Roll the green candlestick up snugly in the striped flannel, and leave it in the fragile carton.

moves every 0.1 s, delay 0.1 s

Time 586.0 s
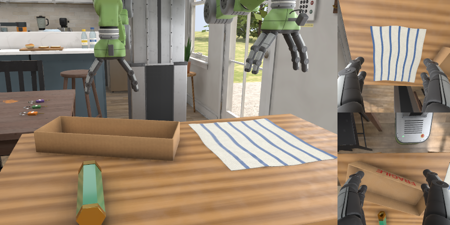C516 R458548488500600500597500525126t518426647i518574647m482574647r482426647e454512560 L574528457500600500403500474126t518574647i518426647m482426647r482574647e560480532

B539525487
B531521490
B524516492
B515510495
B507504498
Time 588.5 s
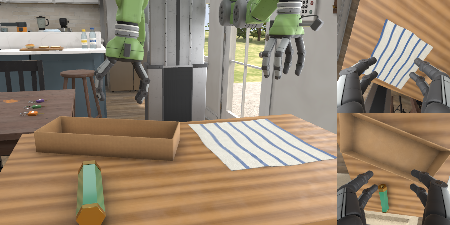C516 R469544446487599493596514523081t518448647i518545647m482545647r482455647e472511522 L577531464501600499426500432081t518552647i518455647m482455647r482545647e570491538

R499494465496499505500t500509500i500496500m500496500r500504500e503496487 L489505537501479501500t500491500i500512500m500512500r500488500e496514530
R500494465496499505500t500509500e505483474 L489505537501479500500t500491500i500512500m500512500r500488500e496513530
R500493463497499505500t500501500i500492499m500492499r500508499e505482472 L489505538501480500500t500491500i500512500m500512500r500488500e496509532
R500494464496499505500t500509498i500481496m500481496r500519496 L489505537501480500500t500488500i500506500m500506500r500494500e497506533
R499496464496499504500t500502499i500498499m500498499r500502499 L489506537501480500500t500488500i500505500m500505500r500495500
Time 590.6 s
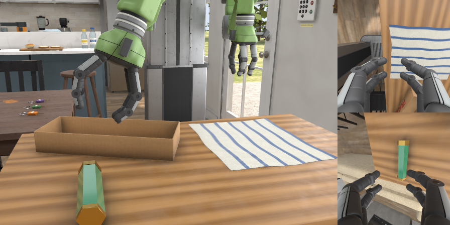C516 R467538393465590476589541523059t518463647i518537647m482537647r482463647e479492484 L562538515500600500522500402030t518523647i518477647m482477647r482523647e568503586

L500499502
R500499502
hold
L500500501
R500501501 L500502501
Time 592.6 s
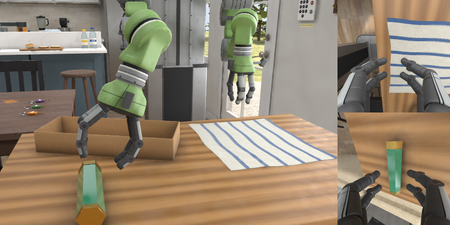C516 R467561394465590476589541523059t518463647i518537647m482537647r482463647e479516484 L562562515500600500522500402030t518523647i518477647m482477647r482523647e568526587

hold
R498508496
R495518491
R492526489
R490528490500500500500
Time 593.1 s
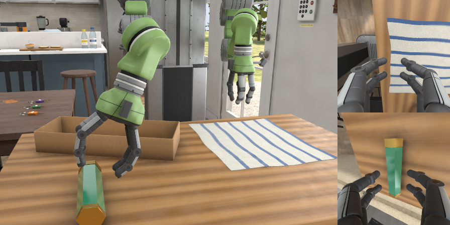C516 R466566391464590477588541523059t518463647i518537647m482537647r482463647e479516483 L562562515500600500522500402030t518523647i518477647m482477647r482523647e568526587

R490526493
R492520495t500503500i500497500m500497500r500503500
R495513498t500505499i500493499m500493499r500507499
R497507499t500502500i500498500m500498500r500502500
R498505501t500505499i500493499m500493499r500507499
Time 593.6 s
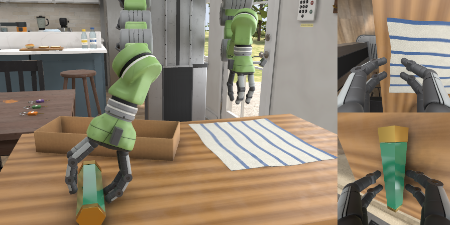C516 R462577388464591477589541523051t518466646i518533646m482534646r482467646e477515479 L562562515500600500522500402030t518523647i518477647m482477647r482523647e568526587

Rt500499500i500503501m500501500r500498500
Ri500504501
Rt500502501i500500502m500498501r500502501
Rt500504500i500497501m500496500r500505500
Rt500505500r500505500
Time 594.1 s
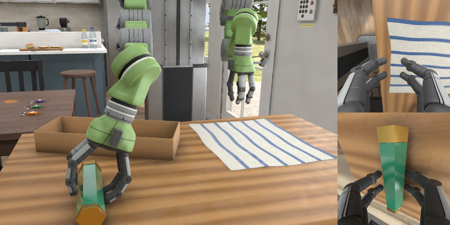C516 R462578388465591477589540523046t518467647i518529646m482532647r482468647e477514479 L562562515500600500522500402030t518523647i518477647m482477647r482523647e568526587

Rt500505500i500502501m500495500r500505500
Rt500500501m500495500r500501500
Rt500499500m500499500
Rt500506498i500491499m500491498r500510498
Rt500514496i500482496m500482495r500520495
R499499501t500519494i500475492m500474491r500527491
R499490501
R499478501t500517495
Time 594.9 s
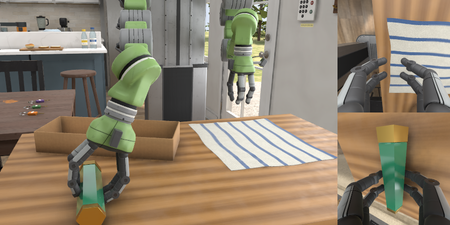C516 R462578388465591477589540523039t518472646i518527646m482527646r482472647e477515479 L562562515500600500522500402030t518523647i518477647m482477647r482523647e568527587

R500462502499496500500
R504453507500492500500
R513455517500488500500
R523464528500485501500
R530480537500483501500
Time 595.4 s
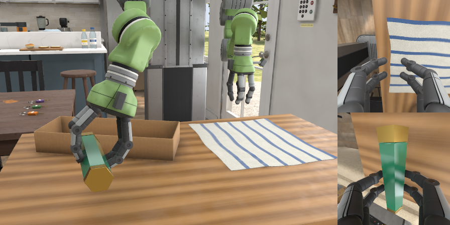C516 R465560392468591472585540534039t518472646i518527646m482527646r482473647e477516483 L562562515500600500522500402030t518523647i518477647m482477647r482523647e568526587

R534490540500482500500
R536497542501481500500
R536498543501481500500
R536499543501480500500
R535499543501480500500
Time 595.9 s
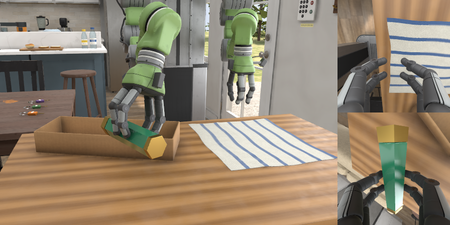C516 R483556412478590463570541559039t518472646i518527646m482527646r482473647e480527503 L562562515500600501522500402030t518523647i518477647m482477647r482523647e568526587

R535499543501479500500
R536499543500479500500
R536500543500479500500
R535499542501479500500
R535499542501479500500
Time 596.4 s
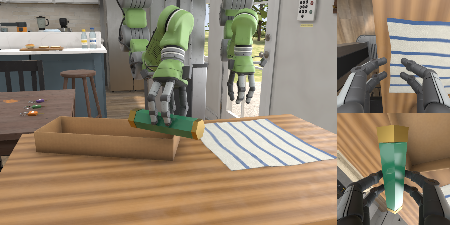C516 R501556433493590457544541580039t518472646i518527646m482527646r482473647e480534522 L562562515500600500522500402030t518523647i518477647m482477647r482523647e568526587

R535499542500479500500
R535500543500480500500
R535499542501480500500
R536499542501480500500
R535499542501481500500
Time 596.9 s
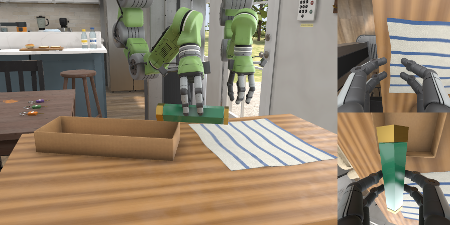C516 R519556453507590458513541590039t518472646i518527646m482527646r482473647e478537536 L562562515500600500522500402030t518523647i518477647m482477647r482523647e568526586

R533499541500482500500
R531499537500482499500
R526499531501483499500
R519499524501485500500
R510499514500491500500
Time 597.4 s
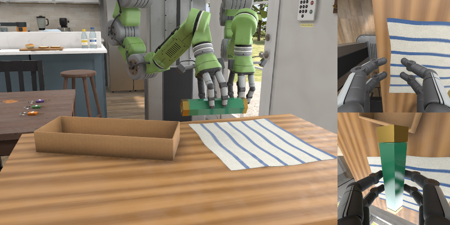C516 R535556472520590462485541590039t518472646i518527646m482527646r482473647e476538543 L562562515500600500522500402030t518523647i518477647m482477647r482523647e568526586

hold
Re499494501
hold
hold
B500501500
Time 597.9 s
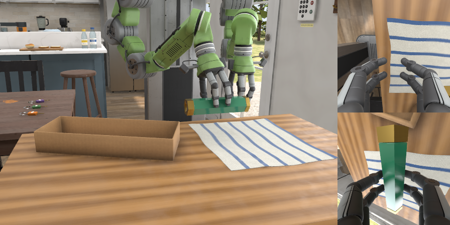C516 R537556474522590463480541589039t518472646i518527646m482527646r482473647e475537544 L562562515500600500522500402030t518523647i518477647m482477647r482523647e568527586

R500499501 B500508500
B499522500
B498537500
Rt500516495i500475491 B497547499
B497549499
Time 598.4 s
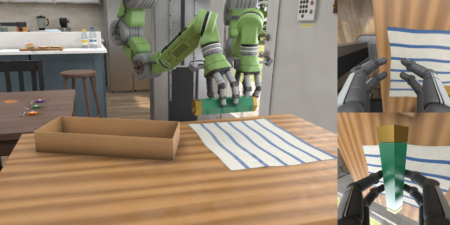C516 R545556476523590464480541589039t518472646i518527646m482527646r482473647e483537546 L571562517501600501522500402030t518523647i518477647m482477647r482523647e575527588

B497544499
B498533500
B499517500
hold
hold
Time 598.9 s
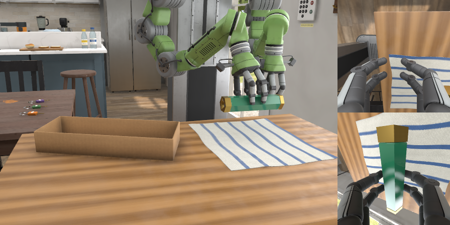C516 R564556481521590463480541589039t518472646i518527646m482527646r482473647e501537551 L590562523500600500522500402030t518523647i518477647m482477647r482523647e594526593

hold
hold
hold
hold
hold
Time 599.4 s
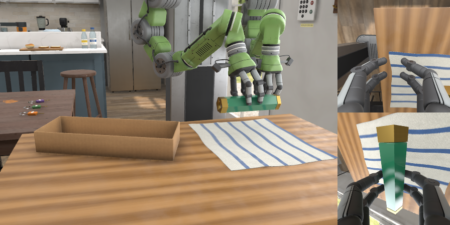C516 R562556481522590463480541589039t518472646i518527646m482527646r482473647e501537551 L588562522500600500522500402030t518523647i518477647m482477647r482523647e593527593

hold
hold
R498507500
R499516501
R499526501
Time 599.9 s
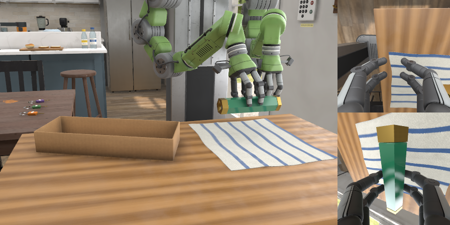C516 R562558481522590463480541589039t518472646i518527646m482527646r482473647e501538551 L588562522500600500522500402030t518523647i518477647m482477647r482523647e594527593

R499532500
R498533500
R498530500500500499500
R498523500
R499516501t500512497i500481494m500481494r500519494
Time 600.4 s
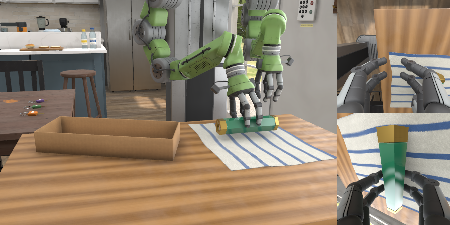C516 R562574480522590464480541589039t518472646i518527646m482527646r482473647e497543555 L588562522500600500522500402030t518523647i518477647m482477647r482523647e594527593

R500508501t500504499i500493498m500493498r500507498
R500503501t500499500i500501500m500501500r500499500
R499501501t500499500m500501500r500499500
R499501501
Rt500499500i500501500m500501500r500499500
Rt500497500i500505500m500504500r500497500
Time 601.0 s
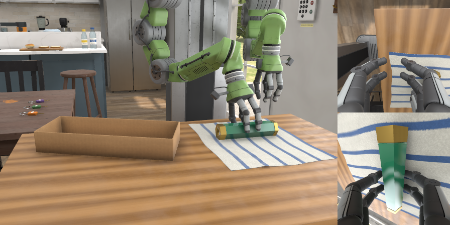C516 R562578480523590463481541589042t518470646i518528646m482529646r482470647e496544556 L588562522500600500522500402030t518523647i518477647m482477647r482523647e594527593

Rt500496500i500506501r500496500
Ri500507501r500497500
Rt500499500i500507501r500499500
R499498502t500501500i500508501
R496488506502500501500t500501500i500509501m500501500r500499500
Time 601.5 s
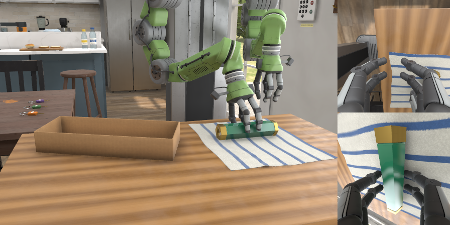C516 R562578480523590463480541589046t518466646i518528645m482532646r482467647e497544556 L588562522500600500522500402030t518523647i518477647m482477647r482523647e594527593

R492478511504500502500t500502500i500502502m500497500r500503500
R484474520507500504500t500507500i500492501m500495500r500509500
R475479529511501507500t500510500i500489500r500506500 L498501500
R468489535513501508500t500505500i500494500m500495500r500505500 L492505498
R464500537514501508500t500504500i500495500m500495500r500504500 L483512494
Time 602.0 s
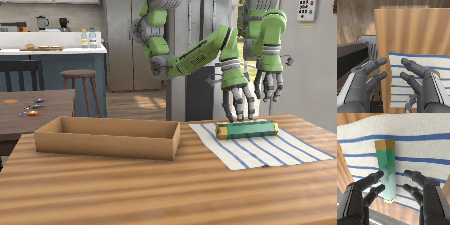C516 R555569488517594472479531593040t518473646i518528647m482529646r482473647e496540557 L588562522500600500522500402030t518523647i518477647m482477647r482523647e594527593

R463508538515501509500t500502500m500495500r500504500 L474520489
R465513535514501509500t500503499i500495499m500497499r500504499 L468526486e503520483
R474521525512501508500t500508498i500488496m500490497r500511497e492492510 L472531488e501519487
R485528515510501506500t500500501i500499500m500499500r500501500 L480533492
R494527507507501504500t500498501m500501501r500498501 L490528496
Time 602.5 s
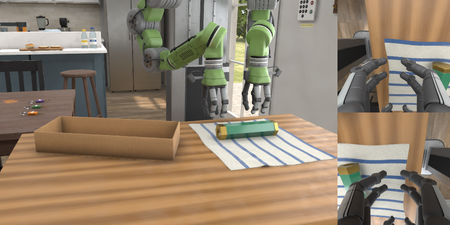C516 R538573506504600494478507597026t518479646i518521646m482522645r482479646e488534565 L576573517501600501522500402030t518523647i518477647m482477647r482523647e595535586

R498519503 L496520498499500501500
R500510501 L500511500
Ri500502500 Lt500501500
R500505501
Rr500498501
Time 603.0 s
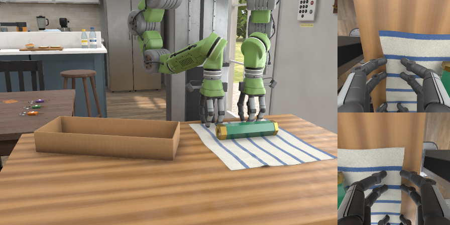C516 R537581508500600499479501598027t519478646i518521646m482522646r482478646e489536565 L573581515500600499522499402029t519522647i518478646m482478646r482523646e595540586

Rt500501501i500500501m500499501r500501501 Lt500498500i500501501m500502500r500498500
R500504501t500503499i500495499m500495499r500505499 L501504501t500496499i500504499m500505499r500495499
R499503501t500510497i500486496m500485496r500514496 L501503501t500490497i500514496m500515496r500486496
Rt500516494i500477491m500476491r500523491 Lt500484494i500522492m500523491r500477491
R500501500t500515495i500479491m500479491r500522491 L501501501t500485494i500521492m500521491r500478491
R501492498501500500500t500512497i500485494m500485494r500516494 L501492499501500500500t500488496i500515494m500515494r500484494
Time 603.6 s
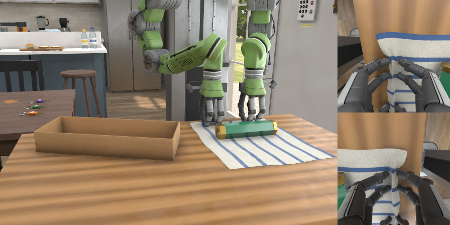C516 R537581507500600500479500598007t519486643i518510643m482510643r482490643e489536565 L573581515500600500522500402008t519514644i518489642m482490643r482511643e595540586

R502482494502500500500i500489496m500487495e503496497 L501482495502500501500t500491497m500513495e496483490
R502476488503500501500t500509497i500488495m500486494r500515494 L503475488503500501500i500511496r500486495
R504473482504500501500t500510496i500486494m500484493r500516493 L504473482504500501500t500490497m500515494r500485494
R505475477504500501500t500511496i500485494 L506475477504500501500t500490496i500513495m500515493
R506477474504500501500r500517492 L506477474504500501500t500489495m500516492r500484492
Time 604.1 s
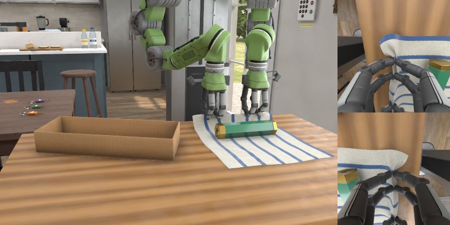C516 R538573503499600504479496598000t519491644i518506642m482508643r482493643e494531559 L574573511499600504522504402000t518509643i518494642m482492643r482507643e593533580

R507480471504500501500t500512495i500485493m500483492 L507480471503500500500t500488495i500515493m500517492
R507484470504500501500t500513494i500484492m500482492r500518492 L507484469503500500500
R507489468503500501500 L507489468503500501500r500483492
R507494467503500501500r500518491 L507494467504500501500m500518492
R508500466503500500500i500483492m500481491r500519491 L507500467503500501500t500488494i500516492m500518491
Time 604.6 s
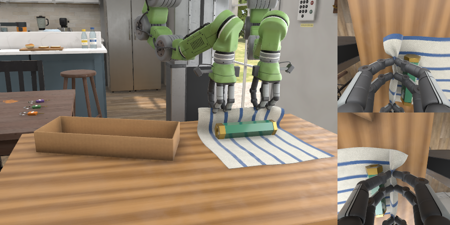C516 R541564488498599511479488597000t519491645i518505643m482508644r482493644e503521544 L578564496498599511521511403000t518508644i518494643m482493644r482507643e590521562

R507506467503500500500r500519490 L508506468503500500500r500482491
R507511469503500501500m500481490 L507511469503500500500t500487494e500497466
R506515473503500501500t500514494i500483491e513499471 L506514472503500501500e501497468
R505515478503500500500e510497476 L505514478502500501500e501498474
R504512483502500500500m500481490r500519490e507496481 L504512484502500501500r500482491e501498480
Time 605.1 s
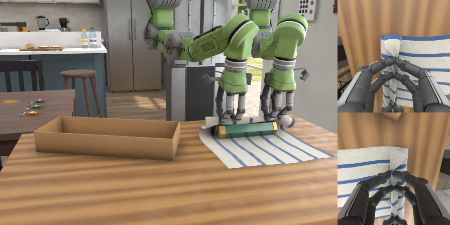C516 R545567471496598518479481596000t519491645i518505644m482507644r482493644e511518527 L581567479496598519521519404000t518508645i518494643m482493644r482507644e589518544

R502507492t500509496i500489495m500487494r500513494e504499490 L502507492t500492496i500511495m500512494r500488494e501499489
Rt500500499i500501500m500499499r500501499e501501497 Lt500501500i500499501m500501500r500499500e500501496
Rt500494501i500509503m500507502r500492502 Lt500507502i500491503m500492502r500508503
Rt500493501i500511503m500509502r500491502 L499500502t500508502i500490504m500491503r500509503
Ri500511502m500509502r500491502 Lm500491502r500509502
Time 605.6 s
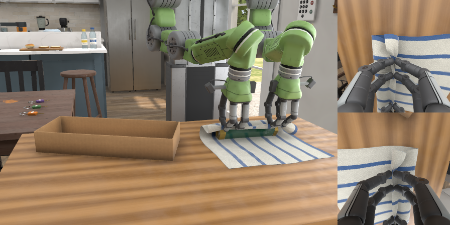C516 R546570467496598520479479596002t519489645i518507644m482509645r482491645e513517522 L582570475496598521521521404002t518510645i518492644m482492645r482509645e590517539

R500500500i500505501m500504501r500496501 L500500500i500496501m500496501r500504501
R500500500i500501500 Lr500501500
R500499501499500500500t500497500i500503500m500503500r500497500 L500499501499500499500t500502500i500497500m500498500r500502500
R499495502494500499500t500492500i500508500m500509500r500491500 L499495503494500498500t500508500i500492500m500492500r500507500e499502510
R499490504489500497500t500486500i500514500m500514500r500486500 L499490504489500498500t500513500i500487500m500487500r500513500e499504521
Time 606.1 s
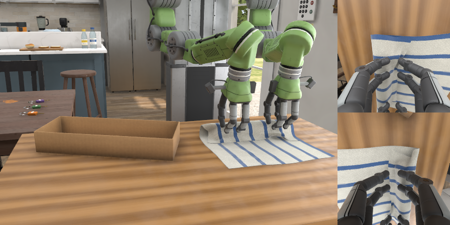C516 R546571466496598520479480596018t519483646i518517647m482517647r482483647e513517523 L582571474496598520521520404017t518517647i518484647m482484647r482517647e590518539

R500487509485500496500t500483500i500517500m500517500r500483500e494508513 L497487508485500497500t500516500i500483500m500483500r500517500e499510530
R501488513484500497500t500487500i500514500m500514500r500486500 L495488512483500496500t500514500i500485500m500485500r500515500
R501493518482500497500 L491493516483500496500
R501500522482500496500t500497500 L490500518483500496500
R501504522482500496500 L489504519482500496500
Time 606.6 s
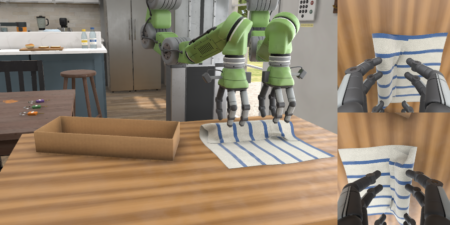C516 R546566470501600495479505598056t519464646i518536647m482535647r482464647e507524537 L580566478501600495521494402055t518536647i518465647m482465647r482535647e589524555

R501505521482500496500 L490505519482500496500
R501504519482500496500 L491504517482500496500
R501503517483500496500 L492504515483500497500
R501503514484500496500 L493503513484500497500
R500503512486500496500 L494502511486500497500
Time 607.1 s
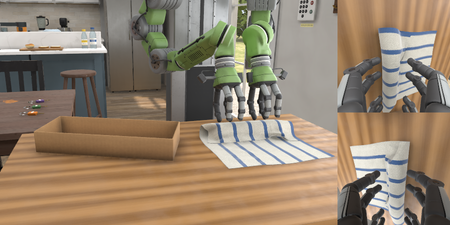C516 R547568479508593464480537591058t519463646i518537647m482537647r482463647e495535557 L576568486508593464520463409058t518537647i518463647m482463647r482537647e592534578

R500501508491500498500 L497501506491500498500
R500500503
hold
hold
hold
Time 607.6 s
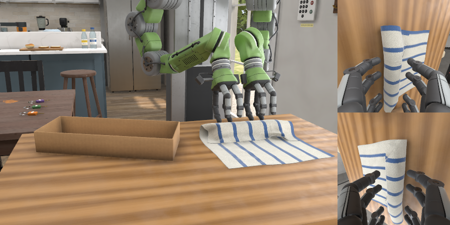C516 R547568482511587451482550585058t519463646i518537647m482537647r482463647e488538564 L574568488511587452519450415058t518537647i518463647m482463647r482537647e596537586

hold
L500508498
L501517494
L502520492
L502515492t500499500i500501500m500501500r500499500
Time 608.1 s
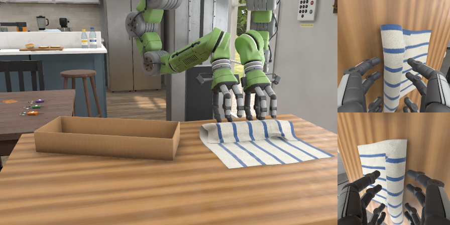C516 R547568482511587452481550585058t519463646i518537647m482537647r482463647e488538564 L575572487511587452519451415058t518537647i518463647m482463647r482537647e596538586

L501510495t500495499i500506499m500506499r500494499
L500505498t500498500i500502500m500502500r500499500
hold
Li500498500
L500500501t500497500i500503500m500503500r500497500
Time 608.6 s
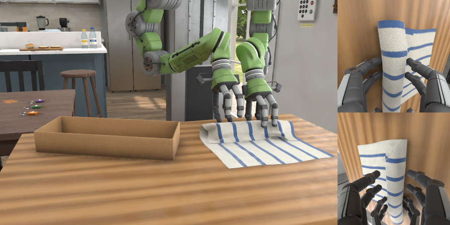C516 R547568482511587452481549585058t519463646i518537647m482537647r482463647e488538564 L575576484511587452519451415054t518535647i518465647m482465647r482535647e595539585

Lt500495500i500505500m500505500r500495500
Lt500495500m500505500
Lt500495500i500505500m500505500r500495500
Lt500498500i500502500m500502500r500498500
Lt500491498i500511498m500511498r500489498
Lt500484496i500521494m500521494r500479494
